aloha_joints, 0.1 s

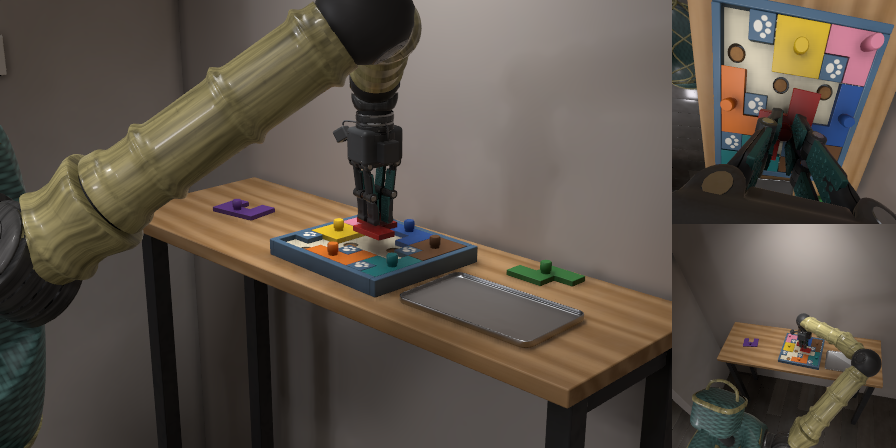R joints 139 39 38 104 -57 -69 -32, 727 -256 92, 0 0 -100, 96 -28 0, 15. Torso joints 480. Base. Camera -530 -1276 597, 71 63 -31, 66 -75 -1
[2.429, 0.688, 0.668, 1.818, -0.992, -1.208, -0.560, 0.14, 0.480, 0.000, 0.000, 0.000]

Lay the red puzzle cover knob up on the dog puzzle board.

[2.437, 0.719, 0.658, 1.819, -1.014, -1.218, -0.630, 0.09, 0.480, 0.000, 0.000, 0.000]
